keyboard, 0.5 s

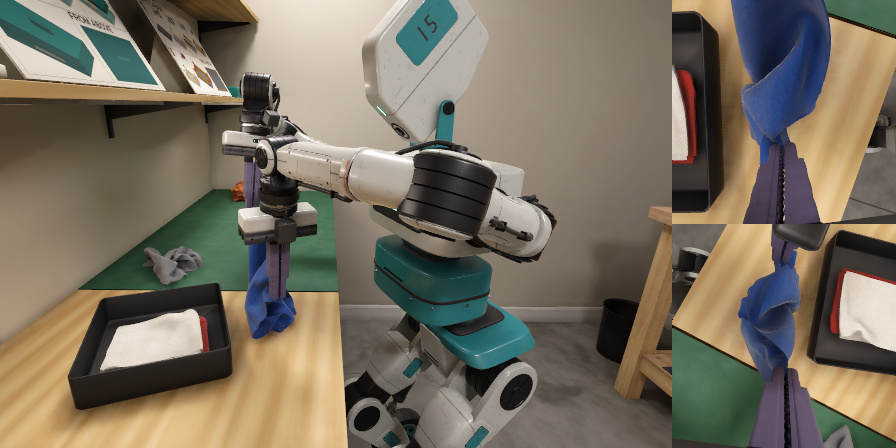R -179 226 776, -7 99 -16, -92 -12 -38, 2. L -103 336 626, -5 99 10, 88 0 47, 3. Base. Camera 443, 1 31 95, 100 -2 0

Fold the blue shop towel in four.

R> d1 r44 w13 i1 l2 x1 L> d1 r86 s3 e2 j1 z3
